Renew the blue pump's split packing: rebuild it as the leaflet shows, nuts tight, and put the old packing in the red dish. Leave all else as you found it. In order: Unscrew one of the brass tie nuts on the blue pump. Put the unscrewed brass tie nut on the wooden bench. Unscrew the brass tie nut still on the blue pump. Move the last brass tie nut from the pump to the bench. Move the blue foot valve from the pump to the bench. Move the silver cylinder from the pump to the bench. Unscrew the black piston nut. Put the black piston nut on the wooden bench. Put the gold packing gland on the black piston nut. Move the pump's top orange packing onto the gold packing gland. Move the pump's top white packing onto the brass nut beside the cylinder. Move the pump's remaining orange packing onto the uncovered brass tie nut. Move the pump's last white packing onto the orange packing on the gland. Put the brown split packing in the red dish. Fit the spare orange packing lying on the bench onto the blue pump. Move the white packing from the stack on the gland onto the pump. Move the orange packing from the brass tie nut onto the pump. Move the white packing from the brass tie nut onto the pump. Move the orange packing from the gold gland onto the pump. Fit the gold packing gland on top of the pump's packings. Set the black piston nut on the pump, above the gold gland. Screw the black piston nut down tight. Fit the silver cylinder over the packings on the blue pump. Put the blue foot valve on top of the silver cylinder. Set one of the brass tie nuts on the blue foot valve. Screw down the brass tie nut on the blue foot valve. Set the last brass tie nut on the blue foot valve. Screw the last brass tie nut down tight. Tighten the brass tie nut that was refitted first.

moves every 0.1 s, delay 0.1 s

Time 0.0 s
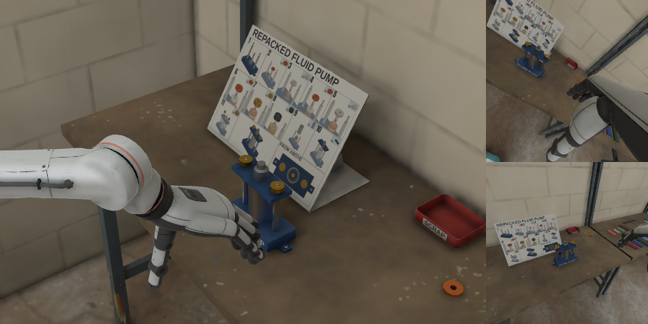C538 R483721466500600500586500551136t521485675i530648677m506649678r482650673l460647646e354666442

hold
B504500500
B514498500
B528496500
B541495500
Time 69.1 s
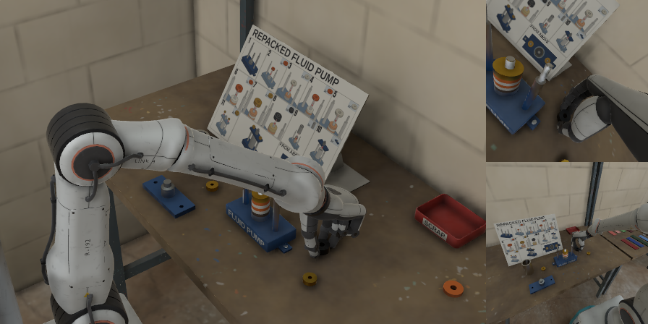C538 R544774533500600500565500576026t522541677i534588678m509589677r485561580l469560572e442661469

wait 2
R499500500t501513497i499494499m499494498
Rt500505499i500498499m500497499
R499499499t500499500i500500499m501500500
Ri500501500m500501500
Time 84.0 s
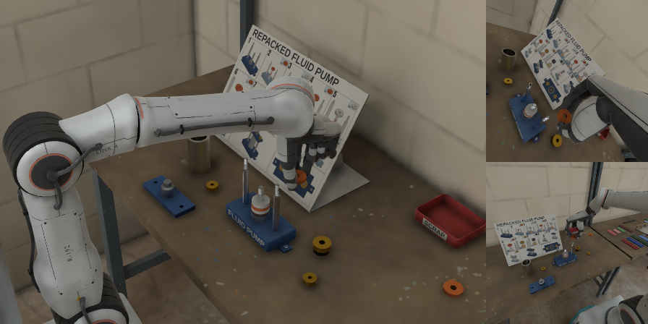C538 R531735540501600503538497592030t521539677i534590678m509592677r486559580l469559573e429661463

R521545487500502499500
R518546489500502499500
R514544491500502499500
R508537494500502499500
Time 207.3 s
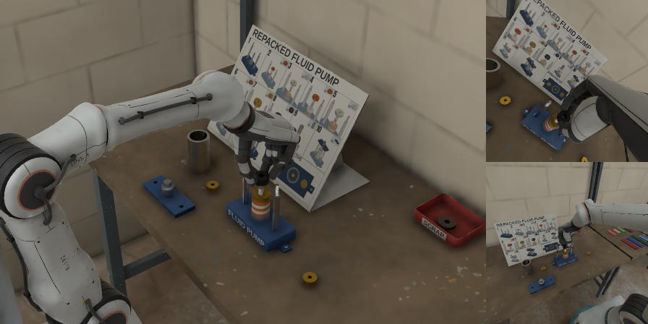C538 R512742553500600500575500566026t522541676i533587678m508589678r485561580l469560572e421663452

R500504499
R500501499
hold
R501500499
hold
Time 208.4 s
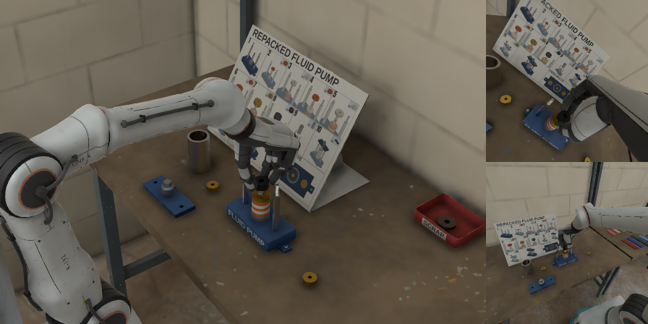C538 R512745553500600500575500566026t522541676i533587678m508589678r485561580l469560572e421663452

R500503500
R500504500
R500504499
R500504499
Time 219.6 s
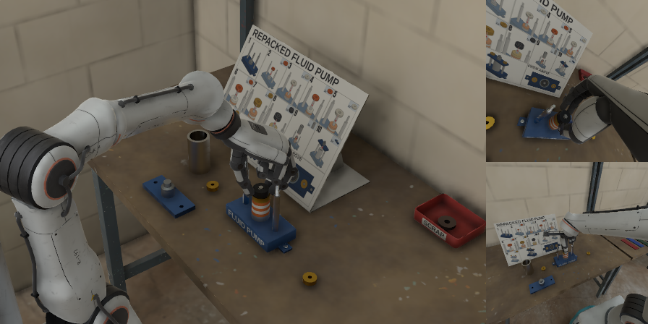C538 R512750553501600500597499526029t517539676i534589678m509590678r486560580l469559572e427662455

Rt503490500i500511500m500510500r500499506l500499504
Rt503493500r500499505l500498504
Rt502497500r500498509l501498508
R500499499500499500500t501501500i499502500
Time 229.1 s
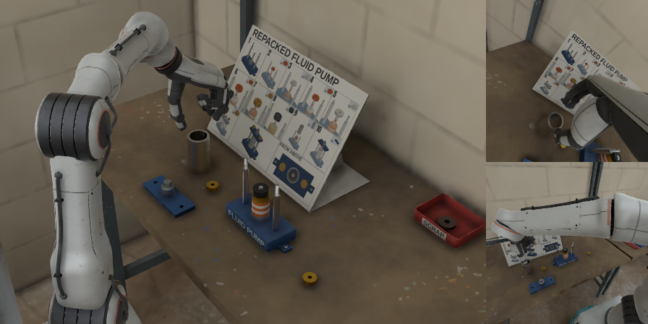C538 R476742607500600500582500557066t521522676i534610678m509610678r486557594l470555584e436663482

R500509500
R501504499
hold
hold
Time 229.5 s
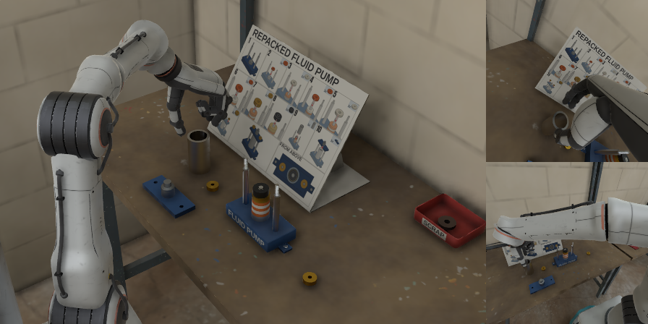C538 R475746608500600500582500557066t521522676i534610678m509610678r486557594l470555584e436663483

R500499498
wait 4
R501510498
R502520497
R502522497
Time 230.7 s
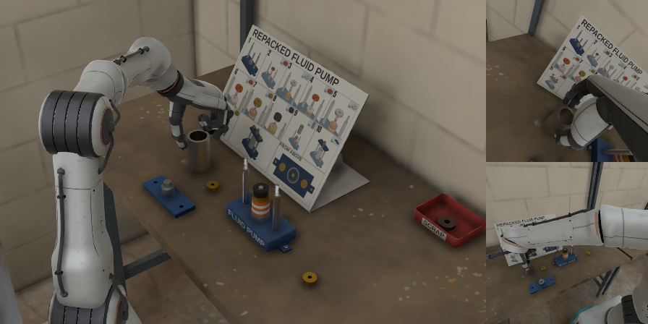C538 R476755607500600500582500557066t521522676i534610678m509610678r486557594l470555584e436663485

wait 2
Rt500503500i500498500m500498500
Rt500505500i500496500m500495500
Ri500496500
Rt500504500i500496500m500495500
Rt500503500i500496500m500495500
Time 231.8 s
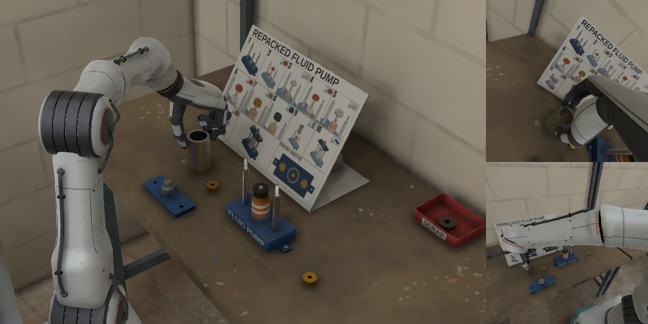C538 R476755607500600500582500557052t522528676i534601678m509599678r486557594l470555584e436663485

Ri500496500m500501500
Ri500496500m500501500
Ri500496500
Rt500502500i500501500m500499500
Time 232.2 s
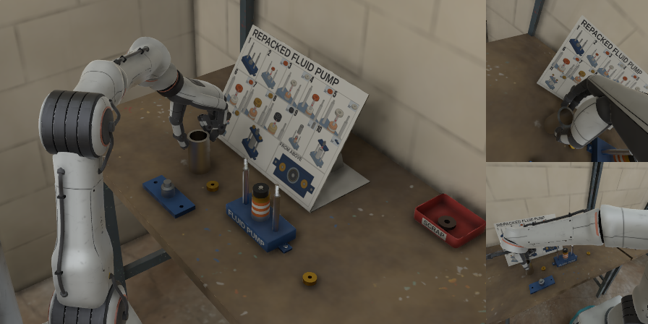C538 R476755607500600500582500557051t521526676i534597678m509599678r486557594l470555584e436663485

Rt501511499i499497499m500495498r500500498l500500499
Rt501520497i499492498m500491497r500500496l500500496
Rt502525495i498488497m499488496r500500496l501501496
R500497498r500500496l501501496
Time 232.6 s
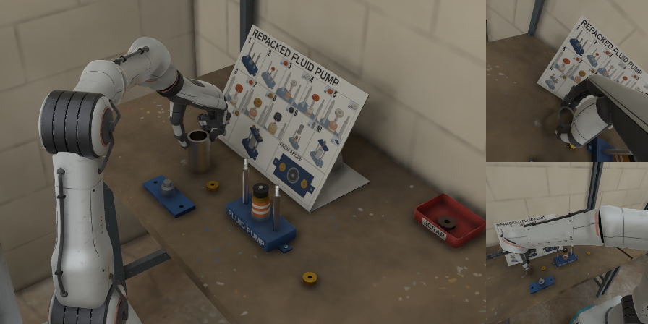C538 R476755607500600500582500557045t522530676i534596678m509597677r486557591l470556582e436663485

R501486497t501524495i498487497m499487496r500500496l501501497
R503473494r500500496l501501497
R509461488r500501496l500501497
R514455479i499488497r500501496l500501497
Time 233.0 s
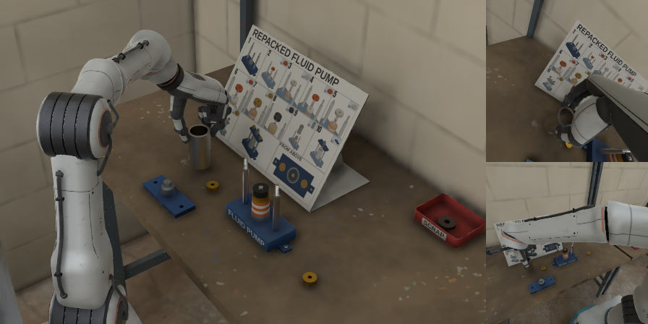C538 R476750606500600500582500557045t521530676i533595678m508596678r486557586l470557578e436663483

R518455472
R520460469m500488496r499501497l500501497
R522463467
R522463467r499502498l500501498
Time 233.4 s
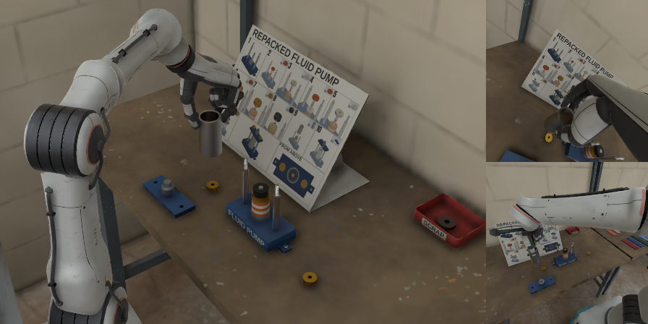C538 R485731593500600501582500557045t521530676i534595678m509596678r486558582l470559573e435661471

R522463467
R523464466
R525470463r500502499
R527478461
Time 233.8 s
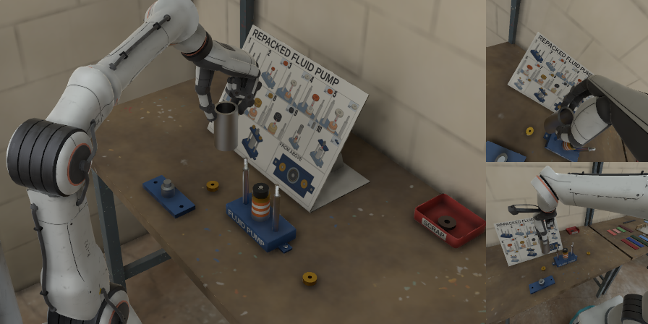C538 R493718580500600501582500557045t521530676i534595678m509597678r486560580l469559572e431661460

R529487458
R529495457
R527506461
R523515467
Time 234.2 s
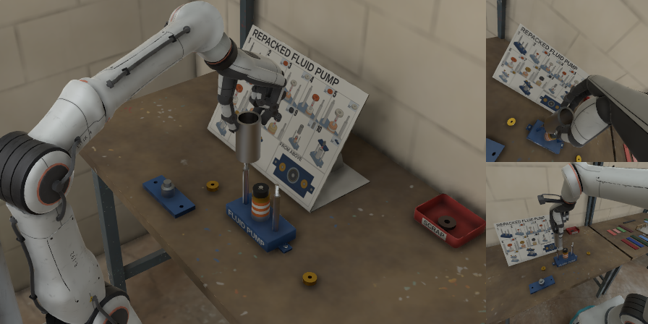C538 R505712562499600501582500557045t521530676i534595678m509597678r486561580l469559572e425662452

R514522479
R506524490
R501519497
R500511499
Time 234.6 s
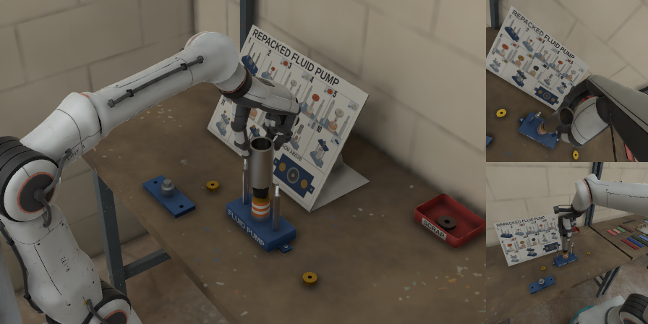C538 R512723552499600501582500557045t521530676i534595678m509597678r486561580l469559572e421663450

R499504499
hold
hold
hold
R500498500
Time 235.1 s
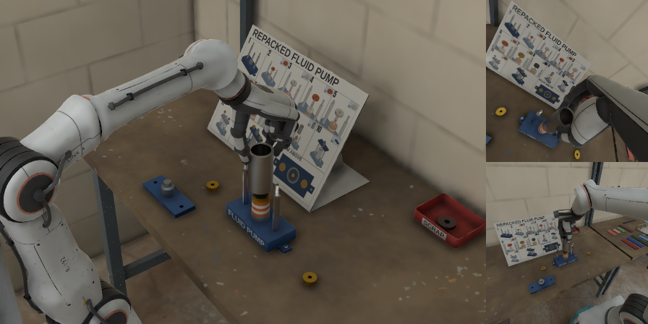C538 R512726552500600501582500557045t521530676i534595678m509597678r486561580l469559572e420663450

hold
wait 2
R501498500
R501499502t503525495
R501500502
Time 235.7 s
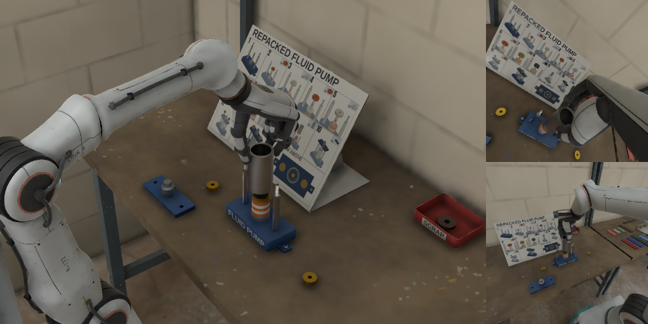C538 R512726553500600501582500557045t521530676i534595678m509597678r486561580l469559572e421663450

R500501501
R500502499
R500503499
R500503499
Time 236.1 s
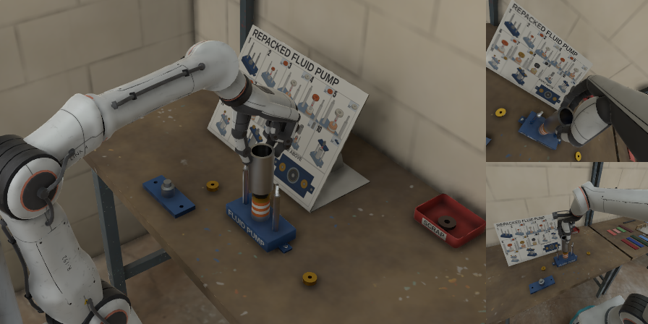C538 R512727554500600500582500557045t521530677i534595678m509597678r486561580l469559572e421663451

R500503499
R500503499
R500503499
R500503499
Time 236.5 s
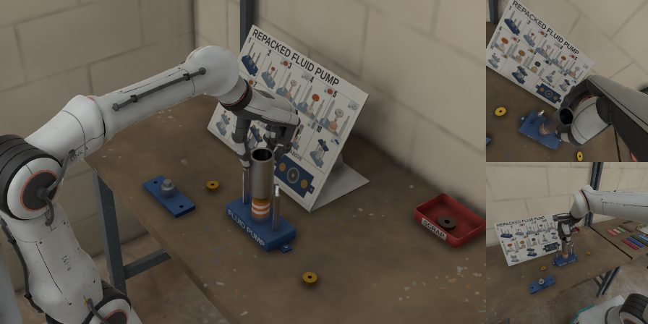C538 R512730554500600501582500557045t521530677i534595678m509597678r486561580l469559572e421663451

R500502499
R500503499
R500497499
hold
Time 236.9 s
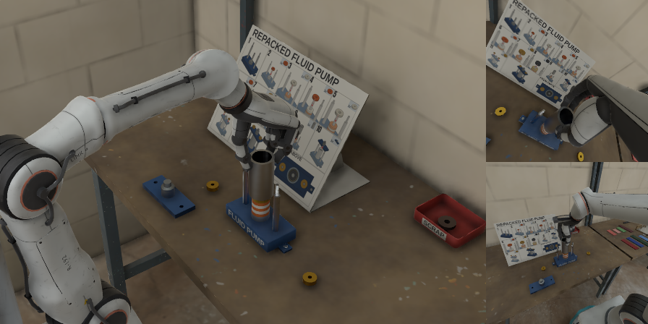C538 R512731554500600501582499557045t522530677i534595678m509597678r486561580l469559572e421663451

R500498499
hold
hold
hold
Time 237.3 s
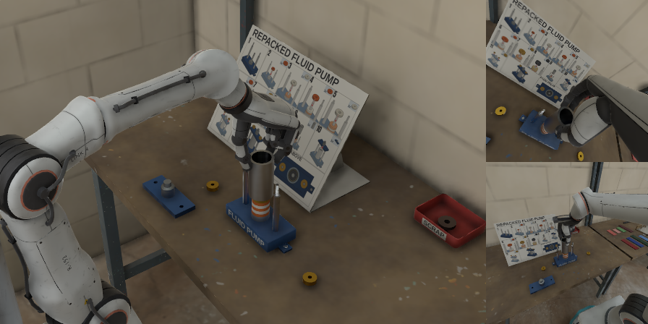C538 R512731554500600500582500557045t522530677i534595678m509597678r486561580l469559572e421663451

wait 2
R502497500
R502498500
R500499501
R498498500
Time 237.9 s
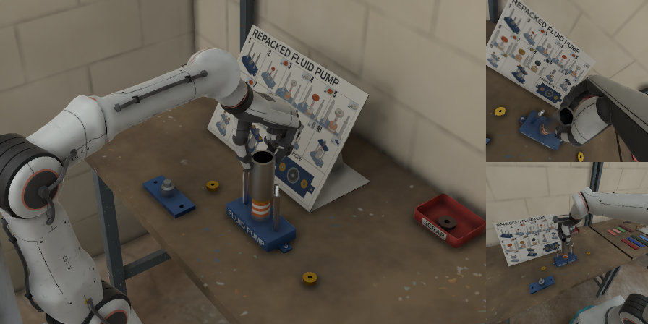C538 R513731554500600500582500557045t522530677i534595678m509597678r486561580l469559572e422663451

R497498499
R497498498
R498498497
R500498496
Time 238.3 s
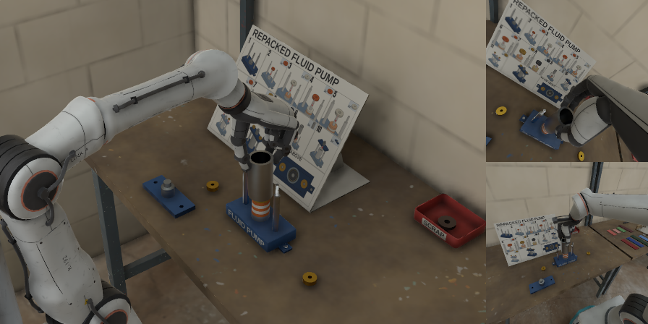C538 R512732554500600500582500557045t522530677i534595678m509597678r486561580l469559572e421663451

R502498496
R503499498
R503499500t501525494
R502498501
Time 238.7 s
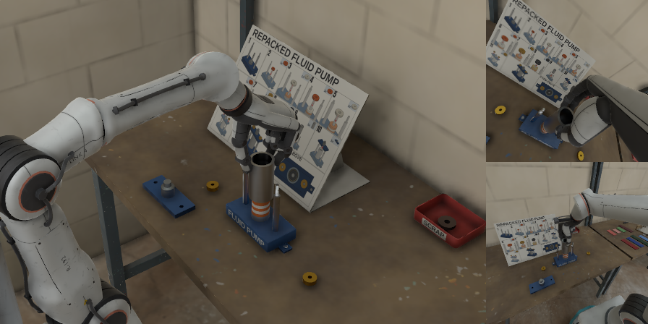C538 R512732553500600501582500557045t522530677i534595678m509597678r486561580l469559572e421663451

R501498501
R499498501
R498498500
R499498498
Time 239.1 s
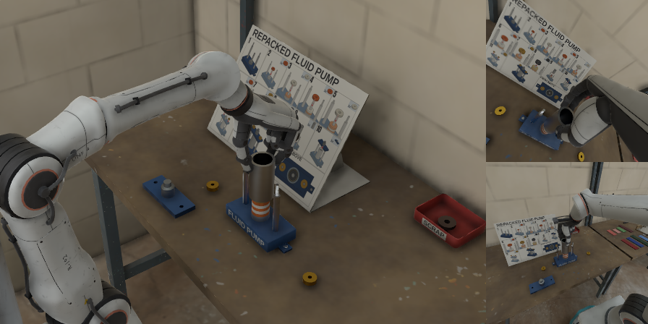C538 R513733554500600500582500557045t521530677i534595678m509597678r486561580l469559572e422663451

R499498498
hold
hold
hold
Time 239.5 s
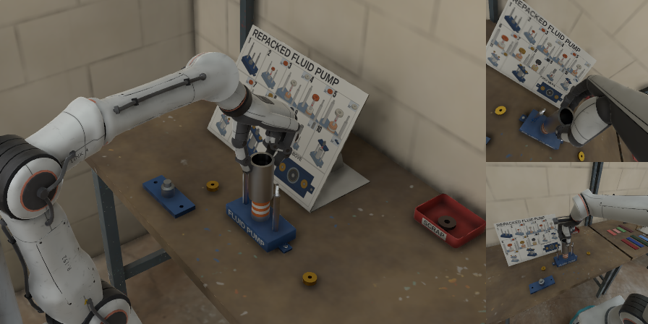C538 R512733553500600501582500557045t521530677i534595678m509597678r486561580l469559572e421663451

R500498499
R500499499
R500500499
hold
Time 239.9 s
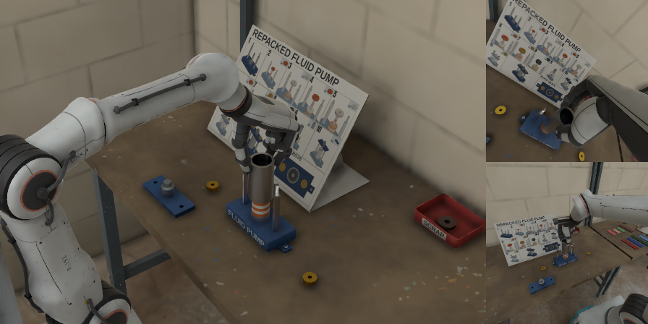C538 R512733553500600501582500557045t521530677i534595678m509597678r486561580l469559572e421663451

hold
hold
R500504499
R500512499
R500517499
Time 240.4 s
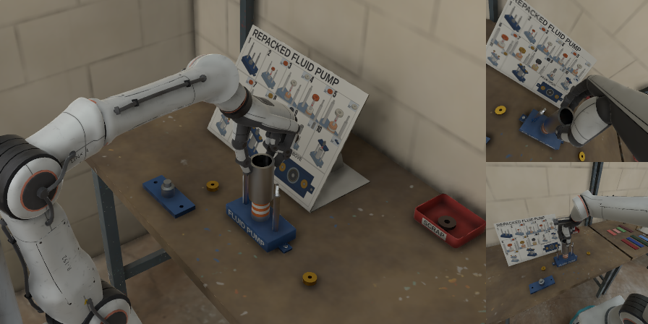C538 R512734553500600501582500557045t521530677i534595678m509597678r486561580l469559572e421663451

R500517499
R500517499
R500516500
R500512499
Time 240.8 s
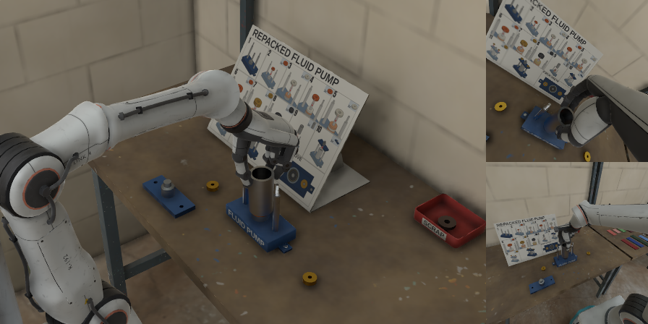C538 R512743553500600500582500557045t521530677i534595678m509597678r486561580l469559572e422663452

R500507499
R500502499
hold
hold
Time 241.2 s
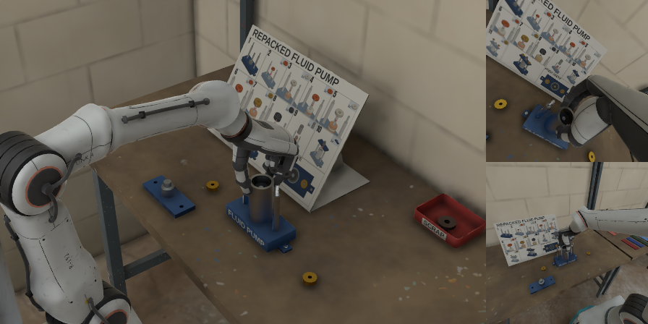C538 R512748553500600501582500557045t521530677i534595678m509597678r486561580l469559572e423662453

R500500499t501513498i499494499m500494498
Rt499500500i500499500m500499500
Rt500499500i500501500m500501500
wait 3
Rt500502500
Ri500499500m500499500
R500493499
R500480499
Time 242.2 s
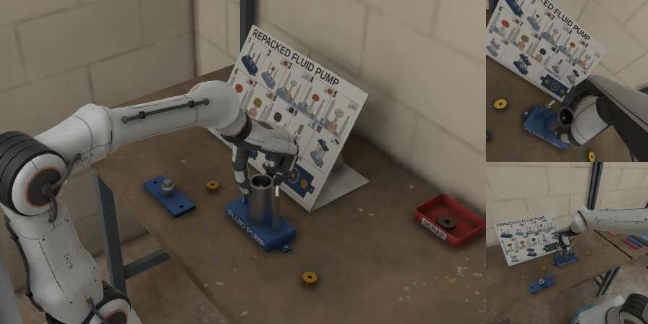C538 R512748553500600501582500557048t521528677i534596678m509598678r486561580l469559572e423662452

R497467501t500503499m500498499
R490460503m500499499r501500501l499500501
R478465508t500503500i500503500m500502500r500500504l499499502
R463482515t500503500r500496508l500497507
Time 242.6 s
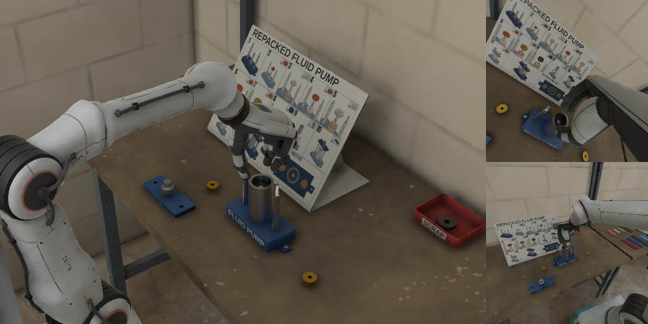C538 R511738554500600501582500557045t521530676i534596678m509597678r486561580l469559572e421663450

R454498519r500498505l501498504
R452504520t500501500r500496506l502498507
R452510520r500498505l502499506
R454516519l501499505
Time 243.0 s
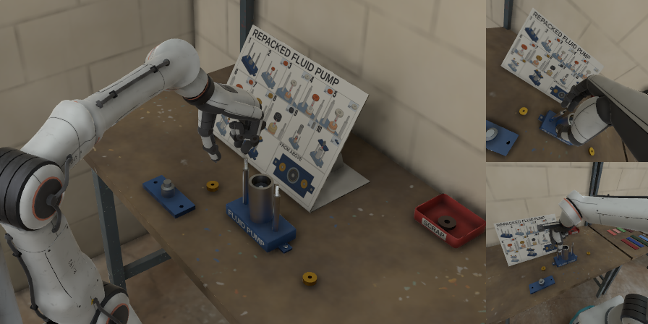C538 R495731561501600501583499556044t522533676i534599678m509599678r486558587l469557578e424664445

R455522519r500500503
R457525518r500501502l500500501
R460527516
R463529514
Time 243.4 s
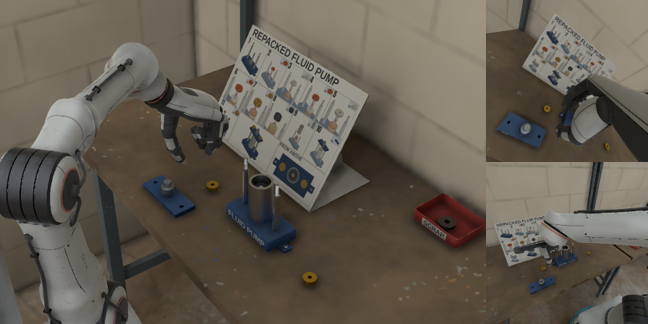C538 R473740571501600500583499556044t522533676i534599678m509599678r486556593l470555584e430663447

R471530512
R481528508
R490524503
R497516500
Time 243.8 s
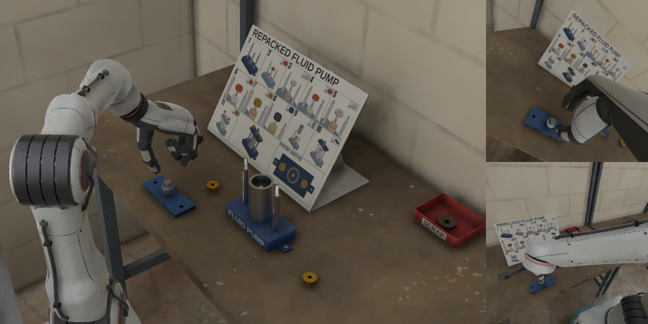C538 R460753577501600500582499557044t522533676i534599678m509599678r486557593l470555584e433662454

R500509499500500501500
R500503499
R500501499
hold
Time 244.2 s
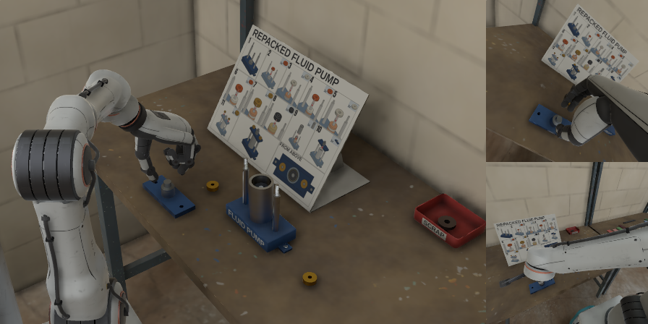C538 R458758577500600500582500557044t522533676i534599678m509599678r486557593l470555584e433661456

hold
hold
R501507500500499500500
R500516500500498500500
R500522500500497500500
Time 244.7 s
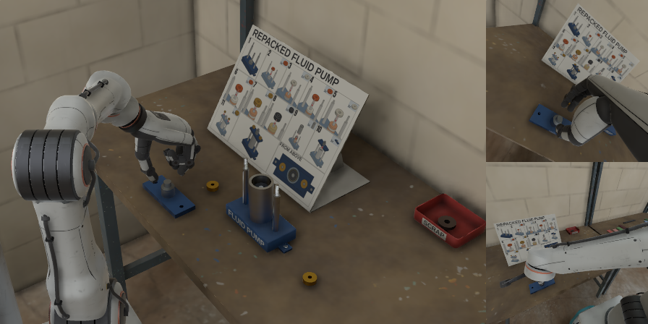C538 R458758577500600500582500557044t522533676i534599678m509599678r486557593l470555584e433661456

R500523499
R501519499
R501513499
R501506499
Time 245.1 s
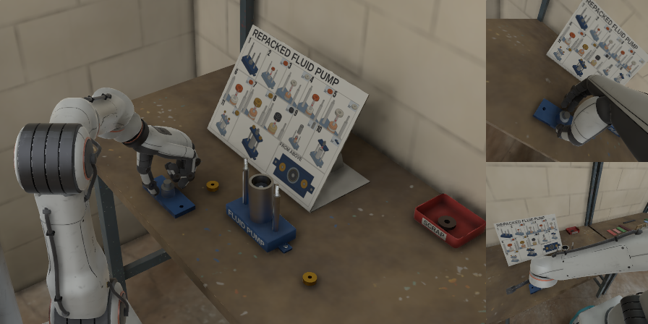C538 R458769578500600500580500559044t522533676i534599678m509599678r486557593l470555584e433661460

R500501499
hold
hold
Rt500502500i499497500m500497500
Rt500504500i499495500m500495500
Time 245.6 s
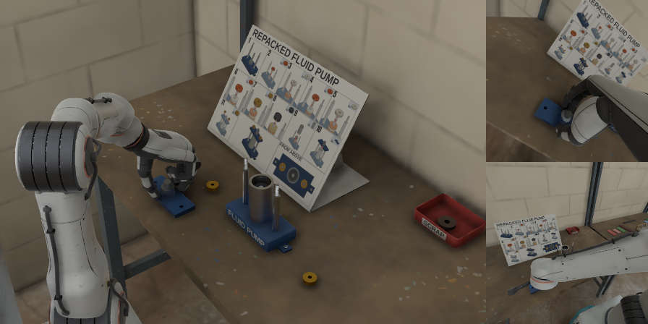C538 R458770578500600500581500559044t522533676i534599678m509599678r486557593l470555584e433661461

Ri500495500m500495500
Rt500503500i500495500m500495500
Rt500503500i500495500m500495500
Rt500503500i500495500m500495500
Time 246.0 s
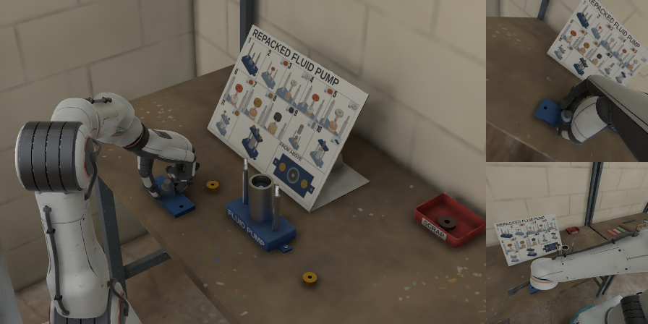C538 R458770578500600500581500559035t522537676i534593678m509593678r486557593l470555584e433661461

Rt499503500i500495500m500495500
Rt499504500i500494500m500495500
Rt500504500i500494500m500499500
Rt500504499i500498499m500497498
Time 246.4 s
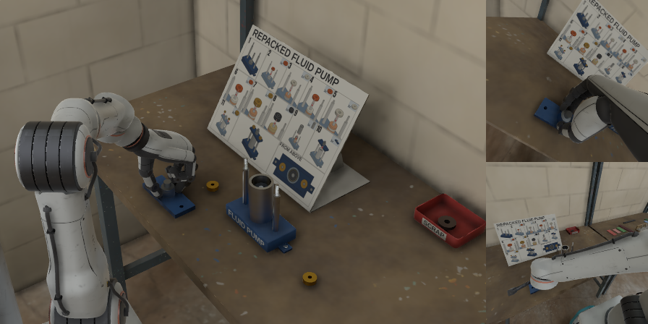C538 R458770578500600500581500559026t521540676i534587679m509588679r486557593l470555584e433661461

Rt501513496i499494497m500493496r499501497l500501497
Rt502517495i498492497m499491496r500500496l501501496
R501497499r500500496
R502485498t501516496i498491497m500491497r500500496l501501496
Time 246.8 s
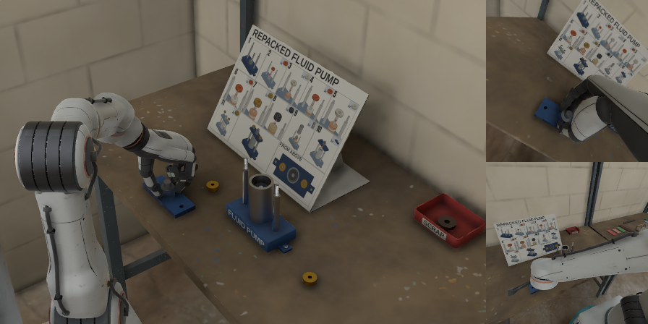C538 R458771578500600500581500559023t522542676i534586678m509587677r486557590l470556581e433661461

R505472497t501517496r500500496
R513460494t502520494i498490496m500490496r500501496l500501497
R521454491t502523493i498489496m499488495r500501496l500501497
R527453488t502524493i498488496r499501496l500501497
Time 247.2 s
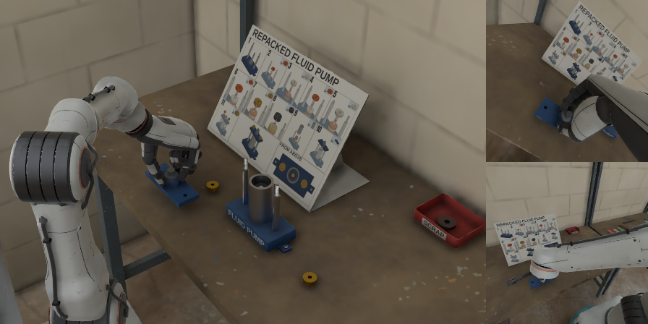C538 R462758576500600500581500559023t522542676i534585678m509587678r486558585l470558577e433661455

R531455486500501500500r499501496l500501497
R533457484l500501497
R534458484r500502498
R536460484
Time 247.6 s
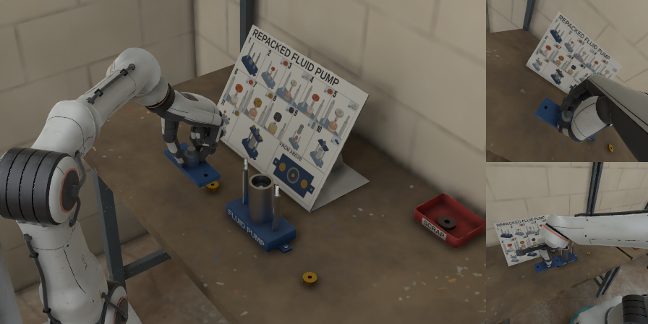C538 R474741570499600500581500559022t522543676i534585678m509587678r486559581l469559573e429663446

R538465483
R542472481500501499500
R545480479
R547486479
